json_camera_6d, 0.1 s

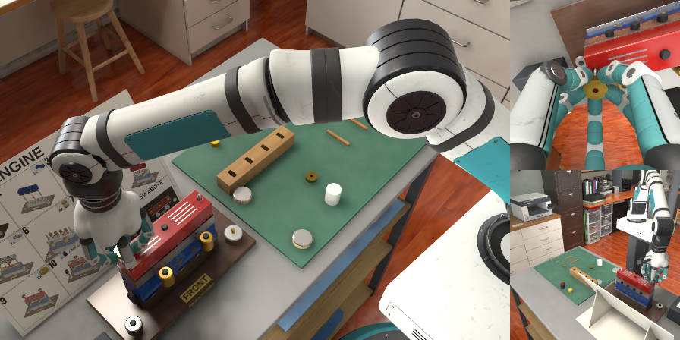R -224 132 841, -1 63 78, 93 30 -23, 22, tips 0 -18 146, 17 -6 146, 11 15 146, -12 16 146, -17 -6 146. Base. Camera 951, 1 -63 -78
{"arm": {"position": [-0.224, 0.132, 0.841], "rotation": [0.378, -0.720, 0.582, 0.926, 0.301, -0.228], "gripper": 0.022, "thumb": [0.000, -0.018, 0.146], "index": [0.017, -0.006, 0.146], "middle": [0.011, 0.015, 0.146], "ring": [-0.012, 0.016, 0.146], "little": [-0.017, -0.006, 0.146]}, "base": [0.000, 0.000, 0.000]}

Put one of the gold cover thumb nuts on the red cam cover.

{"arm": {"position": [-0.224, 0.134, 0.845], "rotation": [0.379, -0.719, 0.582, 0.925, 0.302, -0.229], "gripper": 0.007, "thumb": [0.000, -0.004, 0.139], "index": [0.000, 0.002, 0.136], "middle": [0.000, 0.000, 0.136], "ring": [0.000, 0.000, 0.135], "little": [0.000, -0.001, 0.136]}, "base": [0.000, 0.000, 0.000]}
